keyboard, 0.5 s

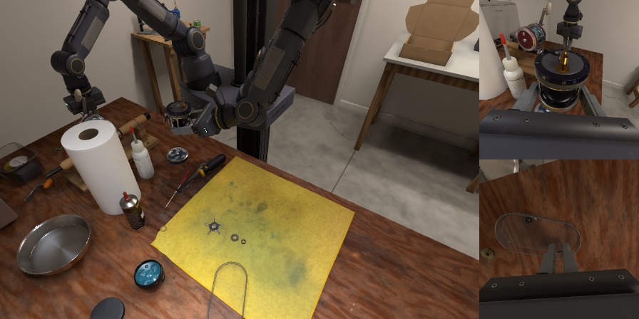R -523 566 788, 0 100 0, 69 0 73, 11. L -172 468 650, -90 34 26, 27 0 96, 69. Base. Camera 594, 0 69 73, 100 0 0

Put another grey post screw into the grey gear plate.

R> a6 r4 w1 e32 x2 L> x10
